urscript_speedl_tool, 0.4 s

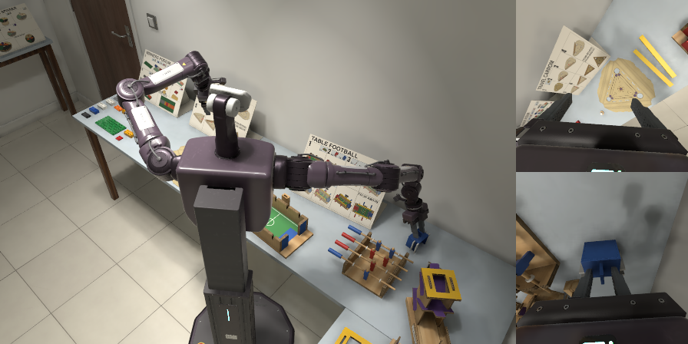R 645 1367 1094, 27 91 -33, 77 0 63, 34. L -242 1015 1579, 7 91 42, -6 42 -90, 110. Base. Camera 1446, -1 68 74, 100 2 0

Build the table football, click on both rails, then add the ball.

speedl(in_tool([0.000, 0.000, 0.000, 0.00, 0.00, 0.00]), a=5) # right
rq_move(255) # right
speedl(in_tool([0.000, 0.000, 0.000, 0.00, 0.00, 0.00]), a=5) # left
rq_move(0) # left
set_base([0.000, 0.000, 0.000])
